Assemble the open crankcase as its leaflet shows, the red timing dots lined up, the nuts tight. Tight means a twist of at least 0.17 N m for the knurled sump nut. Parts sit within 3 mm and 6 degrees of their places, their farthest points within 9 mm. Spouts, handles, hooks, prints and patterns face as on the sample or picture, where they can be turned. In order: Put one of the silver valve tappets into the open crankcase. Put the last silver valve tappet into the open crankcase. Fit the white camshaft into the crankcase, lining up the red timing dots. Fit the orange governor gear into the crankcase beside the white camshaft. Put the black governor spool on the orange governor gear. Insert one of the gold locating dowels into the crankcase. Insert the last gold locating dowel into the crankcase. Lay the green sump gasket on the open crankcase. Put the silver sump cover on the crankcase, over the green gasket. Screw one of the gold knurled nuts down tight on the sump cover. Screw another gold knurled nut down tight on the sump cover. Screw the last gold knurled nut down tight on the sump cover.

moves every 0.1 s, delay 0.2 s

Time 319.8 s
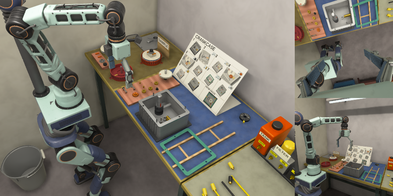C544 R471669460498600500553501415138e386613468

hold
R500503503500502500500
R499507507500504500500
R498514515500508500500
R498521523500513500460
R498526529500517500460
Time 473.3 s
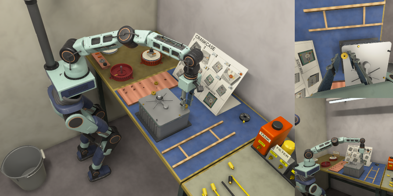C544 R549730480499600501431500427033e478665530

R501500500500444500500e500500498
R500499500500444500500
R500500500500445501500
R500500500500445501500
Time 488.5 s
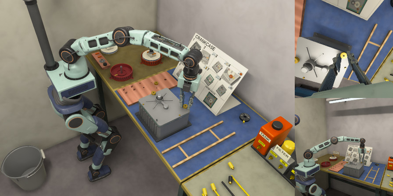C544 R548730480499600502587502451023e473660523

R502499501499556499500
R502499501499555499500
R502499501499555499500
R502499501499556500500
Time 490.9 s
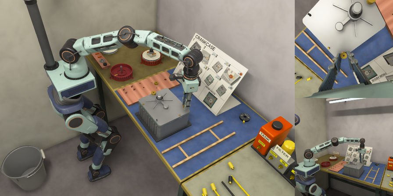C544 R549730480499600502488498599023e478665530

R500499500
hold
hold
hold
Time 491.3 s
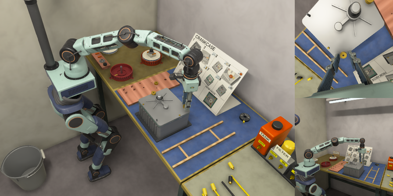C544 R549730480499600502489498599035e478665531

hold
hold
R500501500
hold
R500501500
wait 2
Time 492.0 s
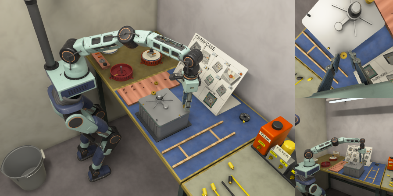C544 R549730480499600502489498599035e478665530

R500496500
R499491501
R497487506500496500500
R494487513500492500500
R490492522499487500500
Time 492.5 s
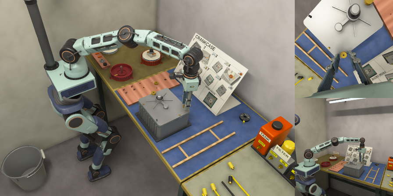C544 R548728480499600502489498599035e478665530

R486497529499483500500e493475542
R484500533500481500500e490476542
R483501534500481500500
R483502534500481501500
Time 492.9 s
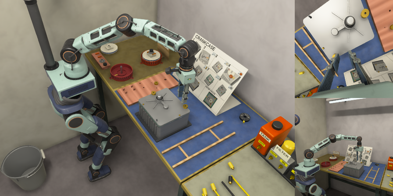C544 R544725491500600501468499595035e476656542

R483502534500481501500
R484503533500481501500
R484502533500482500500
R484502534500481501500
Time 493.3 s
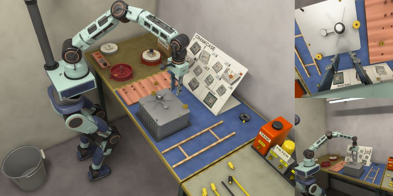C544 R536726505500600501442499582035e469645558

R483502534500481501500
R484503534500481501500
R484504532500482500500
R485508531500482500500
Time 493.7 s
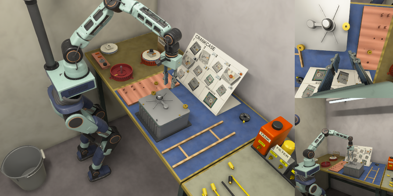C544 R529727520500600501421500562035e460637567

R486512531500481501500
R486517530500481501500
R487519528500481500500e489495511
R487520527500481500500
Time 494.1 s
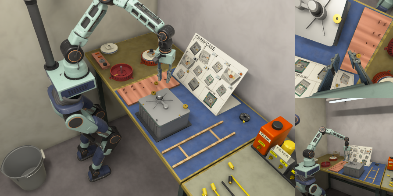C544 R523731534500600500407500537035e452631573

R487520528500482501500
R487521527500482501500
R488521525500483500500
R491519519500487500500
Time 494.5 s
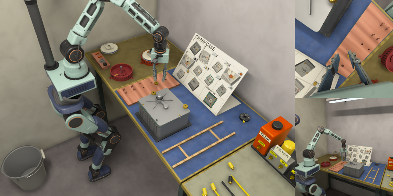C544 R517740546500600500401500510035e447628577

R494516512500492500500
R497512505
R500507502
R500503500
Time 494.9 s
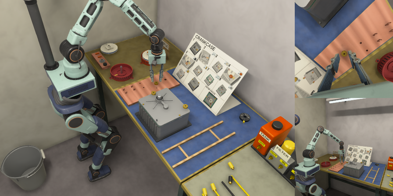C544 R513748553500600500400500493035e446628579

R500501499500500500500
hold
hold
hold
R500502500
